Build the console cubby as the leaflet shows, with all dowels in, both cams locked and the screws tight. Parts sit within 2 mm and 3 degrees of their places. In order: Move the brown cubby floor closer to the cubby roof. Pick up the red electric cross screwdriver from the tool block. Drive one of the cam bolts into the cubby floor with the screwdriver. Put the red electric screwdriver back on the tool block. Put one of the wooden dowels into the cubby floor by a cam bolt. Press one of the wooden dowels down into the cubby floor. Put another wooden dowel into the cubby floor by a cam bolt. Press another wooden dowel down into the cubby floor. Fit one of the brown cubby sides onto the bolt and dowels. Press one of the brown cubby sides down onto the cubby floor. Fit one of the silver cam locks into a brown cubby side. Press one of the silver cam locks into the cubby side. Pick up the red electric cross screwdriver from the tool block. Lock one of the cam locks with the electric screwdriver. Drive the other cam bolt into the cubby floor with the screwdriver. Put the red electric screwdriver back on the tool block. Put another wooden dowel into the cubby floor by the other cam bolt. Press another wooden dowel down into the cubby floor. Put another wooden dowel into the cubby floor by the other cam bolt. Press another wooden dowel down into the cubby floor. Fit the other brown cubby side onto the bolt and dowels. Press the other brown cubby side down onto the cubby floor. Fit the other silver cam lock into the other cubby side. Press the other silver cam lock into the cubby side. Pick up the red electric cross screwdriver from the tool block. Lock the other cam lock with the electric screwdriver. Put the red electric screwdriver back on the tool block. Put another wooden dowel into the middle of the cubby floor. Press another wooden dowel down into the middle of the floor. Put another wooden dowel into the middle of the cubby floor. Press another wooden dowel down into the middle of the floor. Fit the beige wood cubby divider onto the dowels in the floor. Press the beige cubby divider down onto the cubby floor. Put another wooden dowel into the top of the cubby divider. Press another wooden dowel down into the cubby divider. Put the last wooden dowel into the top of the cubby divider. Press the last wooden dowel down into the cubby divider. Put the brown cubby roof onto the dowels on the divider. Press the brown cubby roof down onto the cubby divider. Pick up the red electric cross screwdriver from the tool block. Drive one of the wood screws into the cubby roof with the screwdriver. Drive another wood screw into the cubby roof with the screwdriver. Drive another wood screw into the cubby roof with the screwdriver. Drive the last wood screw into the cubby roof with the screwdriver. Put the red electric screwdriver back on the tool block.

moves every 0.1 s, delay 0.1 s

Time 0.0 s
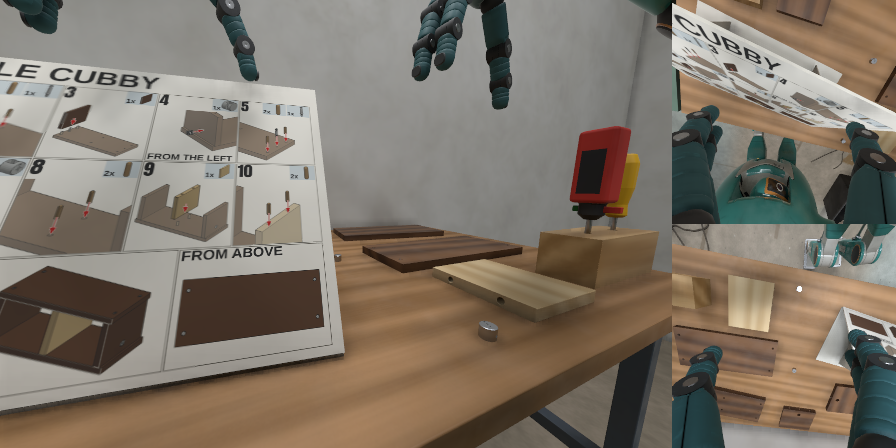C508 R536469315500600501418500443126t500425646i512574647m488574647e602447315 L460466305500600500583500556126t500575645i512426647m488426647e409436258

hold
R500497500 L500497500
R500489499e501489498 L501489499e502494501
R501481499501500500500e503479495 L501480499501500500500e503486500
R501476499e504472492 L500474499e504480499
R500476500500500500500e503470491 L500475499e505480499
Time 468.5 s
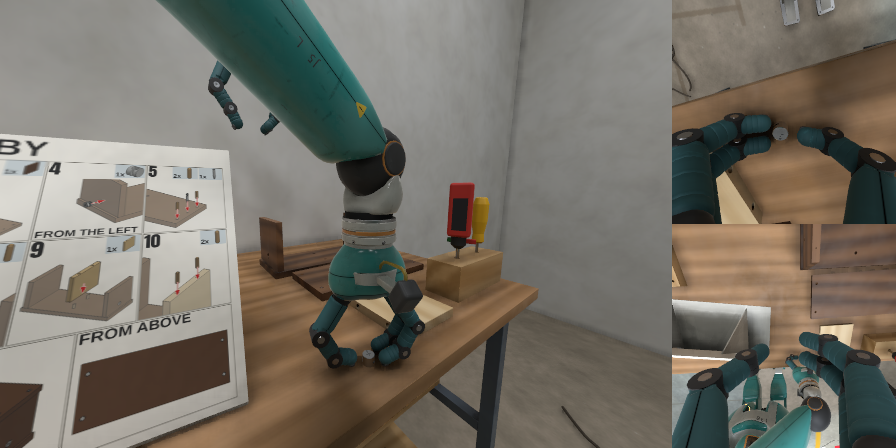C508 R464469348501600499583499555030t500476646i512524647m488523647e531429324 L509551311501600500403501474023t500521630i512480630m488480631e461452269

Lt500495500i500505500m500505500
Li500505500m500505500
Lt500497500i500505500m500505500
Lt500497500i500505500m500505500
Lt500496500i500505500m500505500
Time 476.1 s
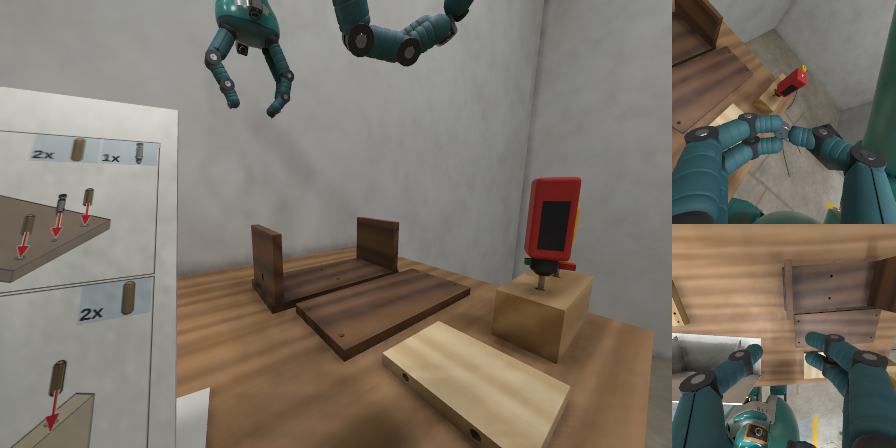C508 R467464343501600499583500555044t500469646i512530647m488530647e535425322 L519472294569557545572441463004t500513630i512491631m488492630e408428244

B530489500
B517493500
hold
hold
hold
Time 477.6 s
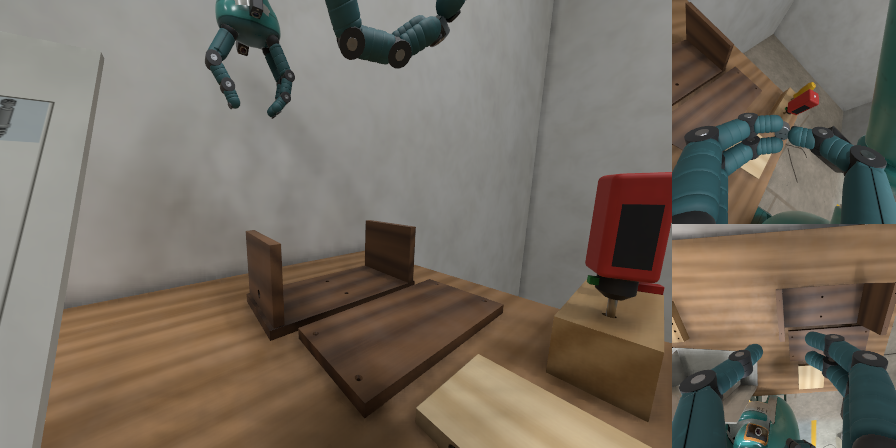C508 R468464343501600499583499555044t500469646i512530647m488530647e536426323 L518472294570555546572446456004t500512629i512491631m488492631e406429243

R504515494 L484500505520512506500e484506489
R503520495 L481500506524513507500e482506486
R502525495 L479501506526514508500
R502528496 L479502506524513508500
R502523497500500501500 L479501507517508506500
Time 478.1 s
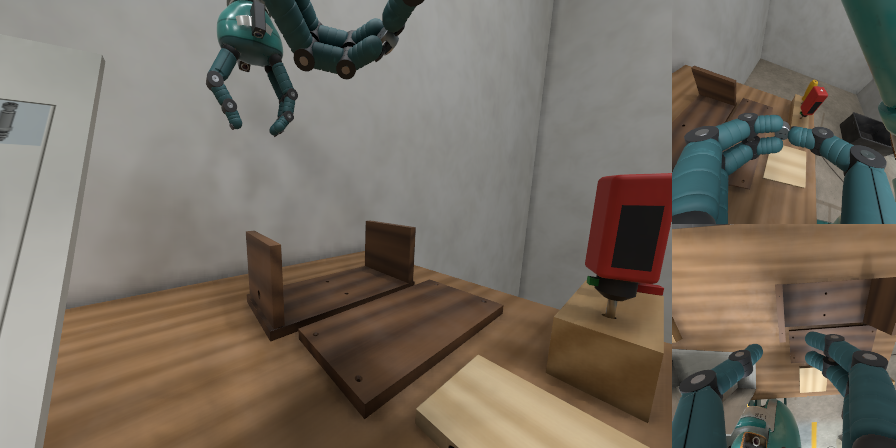C508 R469473340501600500583499555044t500469646i512530647m488530647e540428325 L508472297575544549562478425004t500512629i512491631m488492631e397433237

R502518499 L480501507509504503500
R501514499 L480501507506503502500e502478482
R501515499 L479501507505502502500e515459479
R501516499 L476501509503501501500e524453479
R501516499 L472502510e519467484
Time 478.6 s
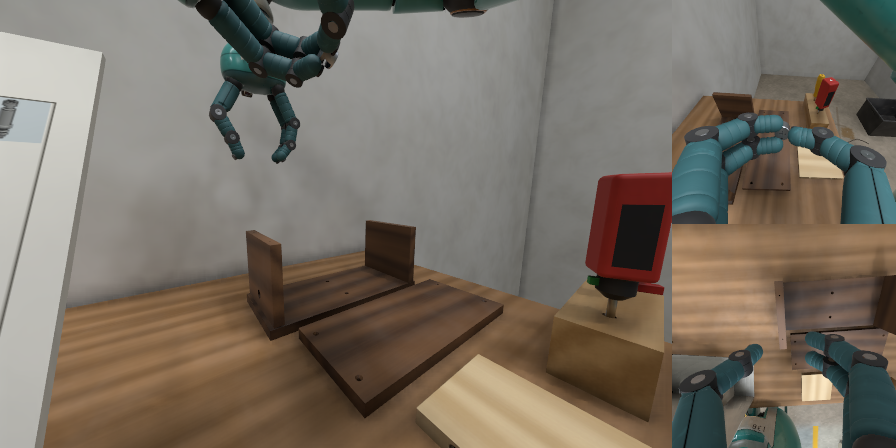C508 R470484339500600500583500555044t500469646i512530647m488530647e543432327 L497473301577539550555499417004t500512629i512491631m488492631e397424227

R500518499 L470506510500500500500e507486490
R500518500 L466507512e497499493
R500525499 L457512516e491507496
R501528499 L451517520e487514500
R500528499 L451524521e486519505
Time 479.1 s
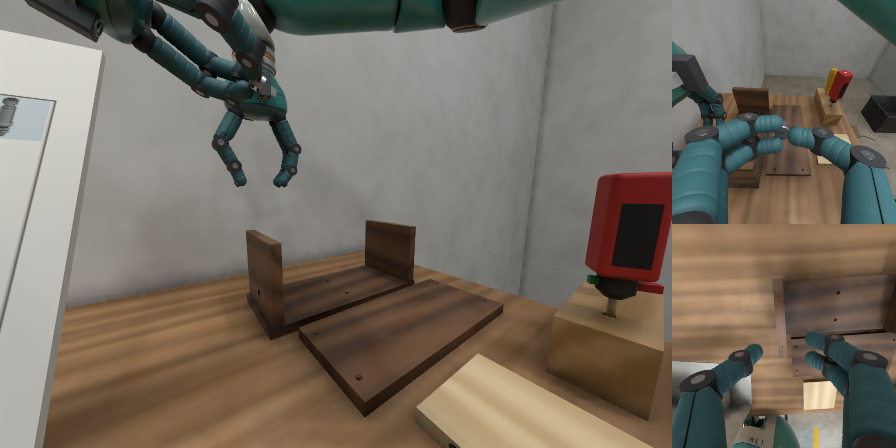C508 R470494338501600500584500555044t500469646i512530647m488530647e543436329 L479476308577538551555500416004t500512629i512491630m488492631e399417222

R500526500 L453531521e488522511
R500522500 L458537521500500501500e490525515
R500518500 L465542519
R500515499 L473543517
R500511500 L482538514500499500500
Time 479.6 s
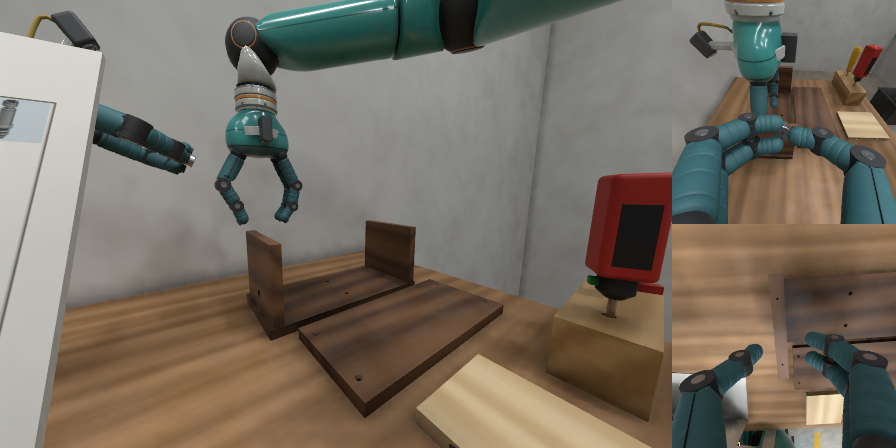C508 R470508338501600500584500555044t500469646i512530647m488530647e543441331 L455494319577539550555500416004t500512629i512491630m488492631e393430228

R501509500 L490528509
R500505500e500498499 L495517505
L498507502
R500500500
hold
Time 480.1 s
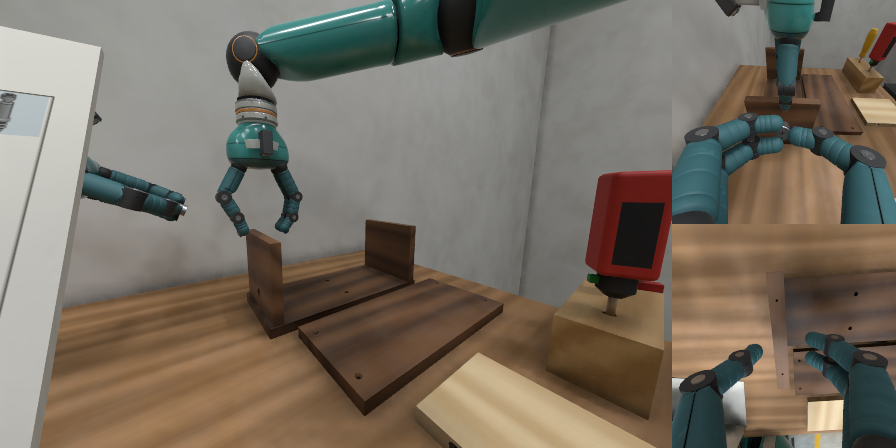C508 R470511338500600500584500555044t500469646i512530647m488530647e543441332 L449507323577539551555500417004t500512629i512491630m488492631e391440234

hold
R497502500500500501500
R495504500500499502500
R497509501
R499514500
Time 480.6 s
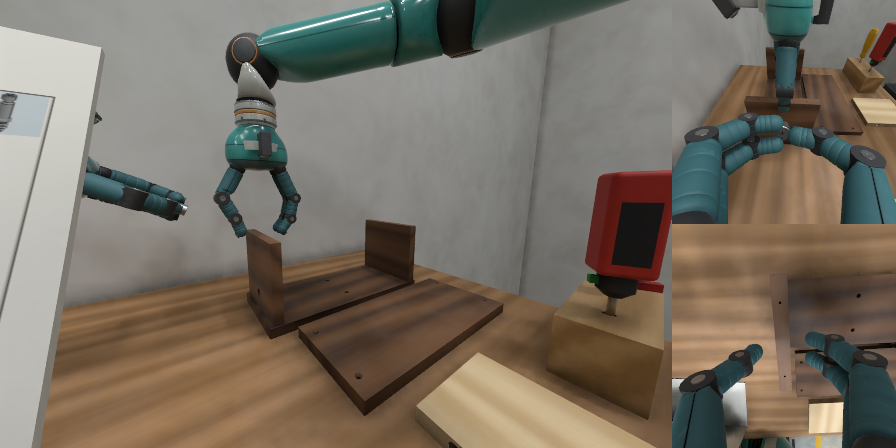C508 R469512338499600500583501555044t500469646i512530647m488530647e543442332 L449506323577539551555500417004t500512629i512491630m488492631e391440234

R500516500
R500515500
R500513500
R500510499
hold
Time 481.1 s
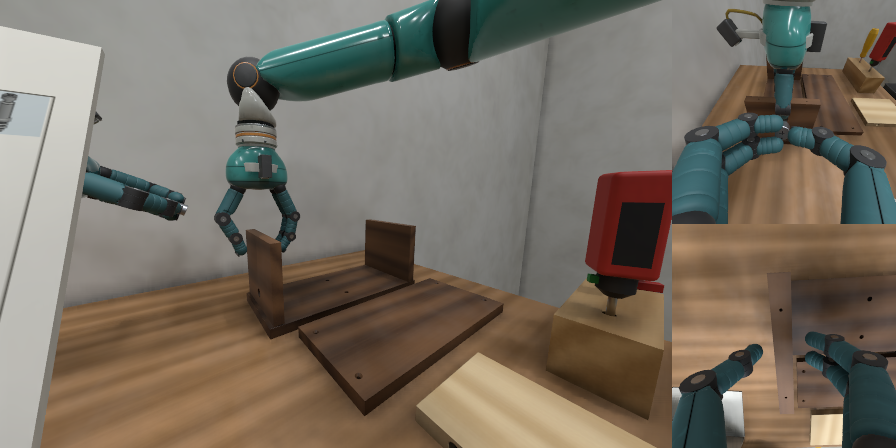C508 R469520339499600500583501556044t500469646i512530647m488530647e542446333 L449506323577539551555500417004t500512629i512491630m488492631e391439234

R500502500
hold
Rt500505500i500495500m500494500
hold
Rt500505500i500495500m500494500
Rt500505500i500495500m500494500
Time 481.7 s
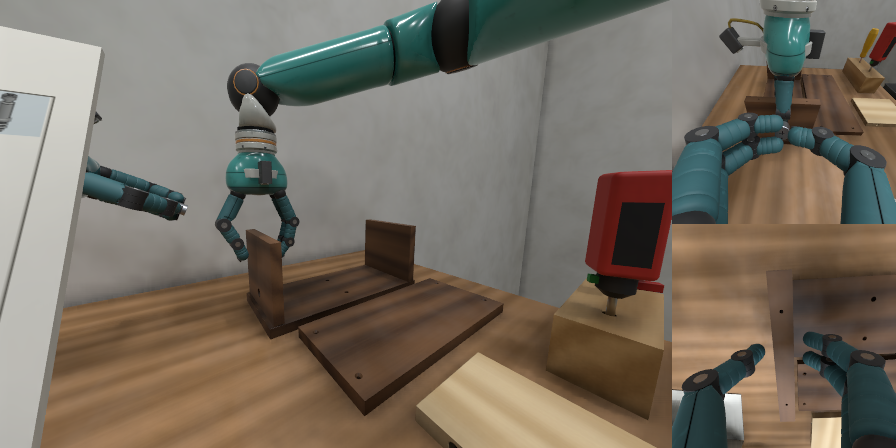C508 R469521338499600500583501556037t500472646i512527647m488526647e541446333 L449506323577539551555500417004t500512629i512491630m488492631e391439234

Rt500505500i500495500m500494500
Rt500505500i500495500m500494500
Rt500505500i500495500m500494500
Rt500505500i500495500m500494500
Rt500505500i500495500m500494500
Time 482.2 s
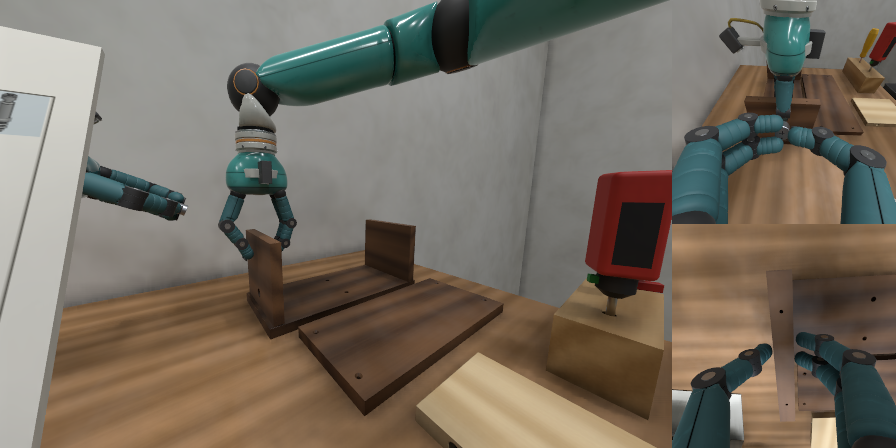C508 R469521338499600500583501556021t500480646i512520647m488518647e541446333 L449506323577539551555500417004t500512629i512491630m488492631e391439234

Rt500505500i500495500m500494500
Rt500505500i500495500m500499499
Rt500501500i500499500m500497499
R500500500t500514494i500490496m500486495
Rt500526485i500479490m500476489
Rt500535477i500472485m500469483
hold
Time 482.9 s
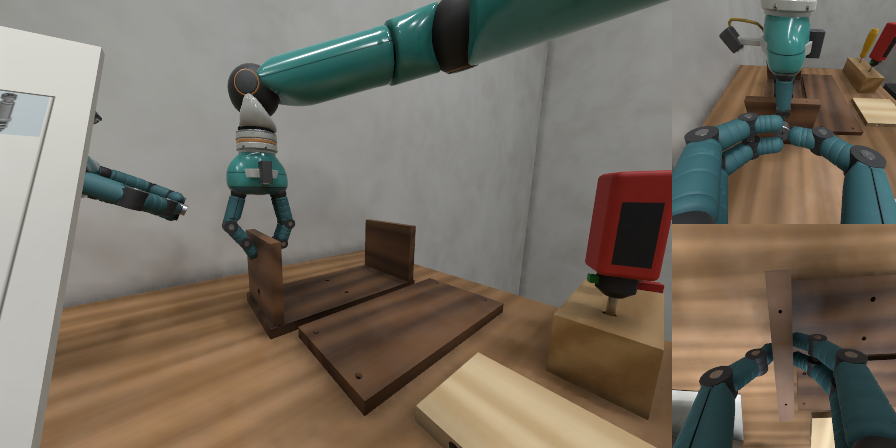C508 R469521338499600500583501556009t500486645i512513646m488513647e542446333 L449506323577539551555500417004t500512629i512491630m488492631e391439234

Ri500473486
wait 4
R500498500
hold
hold
hold
R502492501499500503500
R505486503497500505500
R508479505496500506500
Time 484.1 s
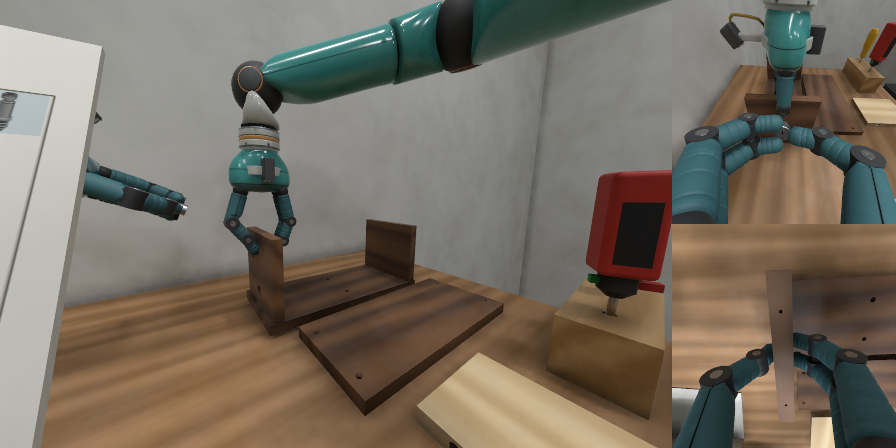C508 R469519339496600499583504556009t500487645i512513646m488513647e543446333 L449506323577539551555500417004t500512629i512491630m488492631e391439234

R510475506495500508500
R512473508494501509500
R513472509494500509500
R514473509494500509500e526495496
R515475510494500509500
